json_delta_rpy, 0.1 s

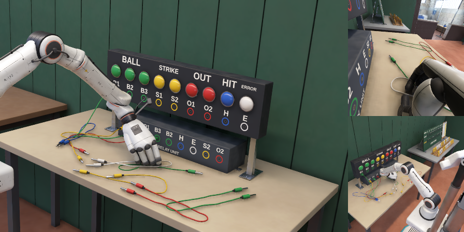R 741 -244 -3, 36 -22 -91, -53 -85 0, 4, tips 24 48 154, 25 86 156, 9 62 105, -14 57 93, -30 56 84. Base. Camera -639 -1308 755, 77 56 -30, 60 -80 7

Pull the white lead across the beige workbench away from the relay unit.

{"arm": {"thumb": {"thumb_x": 0.1, "thumb_y": 3.1, "thumb_z": 0.0}, "index": {"index_x": 0.2, "index_y": -2.4, "index_z": 0.1}}}
